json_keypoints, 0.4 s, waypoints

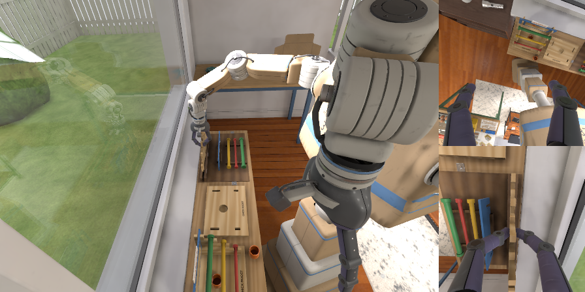R 419 -506 1040, 0 -2 -100, 95 -32 1, 3, tips 0 -9 145, 0 10 146. L 389 240 1462, 0 0 -100, 0 -100 0, 126, tips 0 75 146, 0 -74 147. Base. Camera 562 361 1800, -19 -72 -67, -95 30 -4
{"right": {"points": [419.2, -503.8, 1159.8, 408.2, -502.4, 1039.7, 429.9, -509.7, 1039.9], "thumb": [0.0, -9.4, 145.3], "index": [0.0, 10.0, 146.0]}, "left": {"points": [389.9, 239.7, 1581.8, 389.5, 166.7, 1461.8, 389.5, 312.8, 1461.9], "thumb": [0.0, 74.5, 146.0], "index": [0.0, -74.0, 146.5]}, "base": [0.0, 0.0, 0.000]}

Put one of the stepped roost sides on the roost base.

{"right": {"points": [425.6, -398.6, 1156.7, 416.6, -401.6, 1036.7, 436.5, -399.9, 1036.8], "thumb": [0.0, 8.4, 136.1], "index": [0.0, -16.4, 131.5]}, "left": {"points": [389.5, 240.4, 1581.9, 389.1, 167.3, 1462.0, 389.1, 313.4, 1461.9]}, "base": [0.1, 0.1, 0.000]}
